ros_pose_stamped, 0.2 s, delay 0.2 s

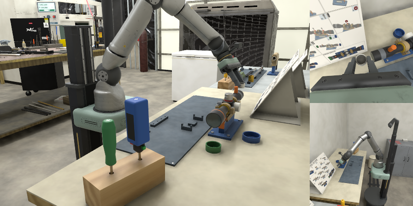R 569 267 130, 59 -18 -79, -26 -97 3, 33. Base. Camera 785 -859 378, -48 82 -30, 87 50 -2
pose: {position: {x: 0.5688, y: 0.2674, z: 0.1297}, orientation: {x: 0.938, y: -0.117, z: 0.323, w: 0.054}}
gripper: {position: 0.0328}
base: {forward: 0.0000, left: 0.0000, turn_left: 0.000}

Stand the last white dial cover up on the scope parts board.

pose: {position: {x: 0.5208, y: 0.2968, z: 0.0956}, orientation: {x: 0.995, y: -0.076, z: 0.032, w: 0.053}}
gripper: {position: 0.0000}
